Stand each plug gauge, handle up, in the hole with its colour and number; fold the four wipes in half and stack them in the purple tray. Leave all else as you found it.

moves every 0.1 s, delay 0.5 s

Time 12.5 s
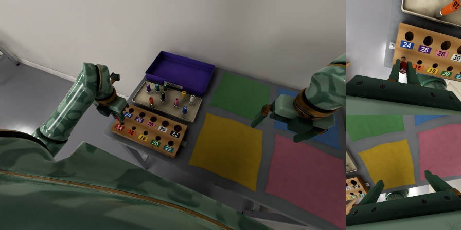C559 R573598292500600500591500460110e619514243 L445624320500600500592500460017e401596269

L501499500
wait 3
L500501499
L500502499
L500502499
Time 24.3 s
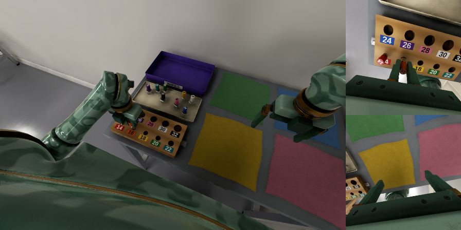C559 R573597292500600500591500460110e619514243 L458625314500600500592500460017e406598272

L500502499
L500503500
L500504500
L500505500
L500506499
L499505499e501501495
L499504500e500501496
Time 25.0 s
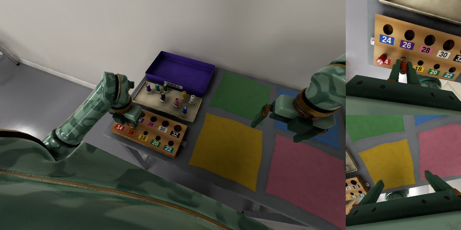C559 R573597292500600500591500460110e619514243 L458626314500600500592500460017e406599270

L500503499e500501498
L500501499
hold
hold
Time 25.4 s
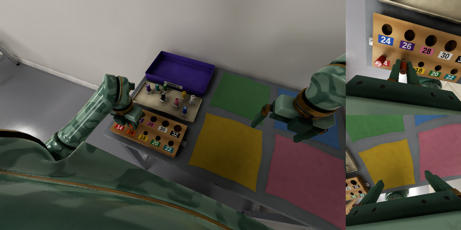C559 R573597292500600500591500460110e619514243 L458629314500600500592500460017e408600268

hold
hold
L500500499500500500517
hold
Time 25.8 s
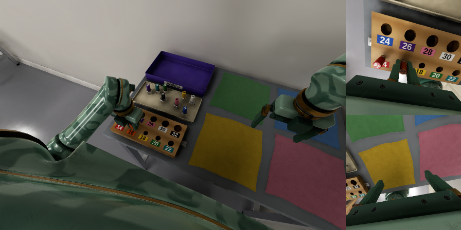C559 R573597292500600500592500460110e619514243 L458630314500600500592500460017e408600267

hold
hold
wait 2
L500495500
L500489501
